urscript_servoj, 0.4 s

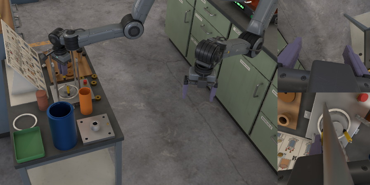R joints 8 15 71 70 37 -86 104, 161 -700 137, 0 1 -100, 54 84 1, 11. L joints 24 -12 -38 89 13 -115 28, 461 -55 338, 0 0 -100, 0 -100 0, 94. Torso joints 591. Base. Camera 1417 -209 1191, -74 -6 -67, -11 99 4
servoj([0.1330, 0.2602, 1.2337, 1.2272, 0.6436, -1.5085, 1.8226]) # right
rq_move(226) # right
servoj([0.4152, -0.2128, -0.6650, 1.5468, 0.2268, -2.0108, 0.4820]) # left
rq_move(0) # left
set_torso([0.591])
set_base([0.000, 0.000, 0.0000])

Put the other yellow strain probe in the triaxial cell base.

servoj([0.1465, 0.2497, 1.2645, 1.1878, 0.5612, -1.4523, 1.8775]) # right
rq_move(239) # right
servoj([0.4143, -0.2130, -0.6641, 1.5459, 0.2268, -2.0091, 0.4811]) # left
set_base([0.000, 0.000, -0.0003])
